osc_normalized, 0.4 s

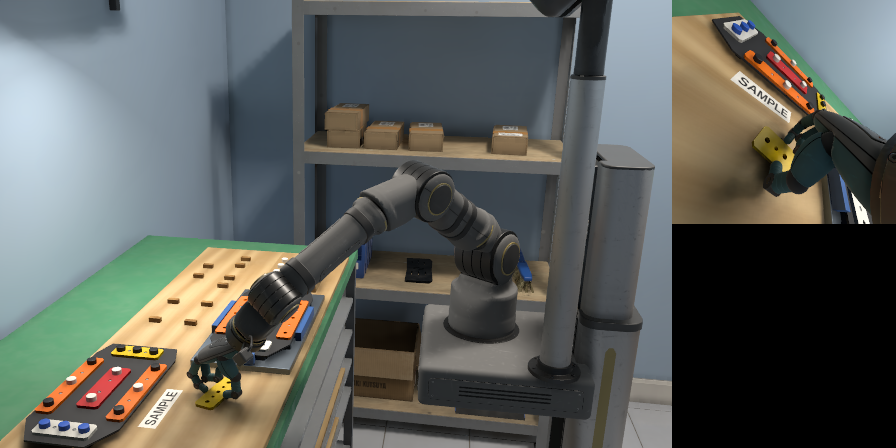R 496 352 14, 0 0 -100, 96 -27 0, 18, tips 14 18 91, 14 59 92, 5 36 56. Base. Camera 155 1283 608, 15 -94 -30, -99 -16 1

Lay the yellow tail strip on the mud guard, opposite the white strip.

[-0.002, -0.329, 0.229, 0.001, -0.003, -0.275, 0.93, 0.000, 0.000, 0.000, 0.005, -0.007, -0.005, 0.000, 0.007, -0.019, 0.000, 0.000, 0.000]
